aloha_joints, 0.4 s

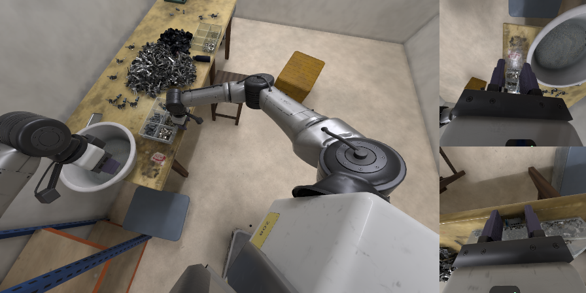R joints 59 36 -76 80 66 -81 19, 576 -232 765, 1 0 -100, -41 91 0, 43. L joints 92 26 -89 95 98 -95 -2, 514 77 1007, -12 2 -99, 94 31 -11, 30. Torso joints 299. Camera 195 -44 1422, 23 -28 -93, -78 -62 0
[1.604, 0.446, -1.554, 1.655, 1.712, -1.657, -0.036, 0.32, 1.037, 0.625, -1.325, 1.395, 1.156, -1.414, 0.328, 0.46, 0.299]

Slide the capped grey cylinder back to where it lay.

[1.603, 0.446, -1.554, 1.655, 1.712, -1.656, -0.035, 0.32, 1.096, 0.679, -1.284, 1.518, 1.202, -1.523, 0.374, 0.46, 0.299]
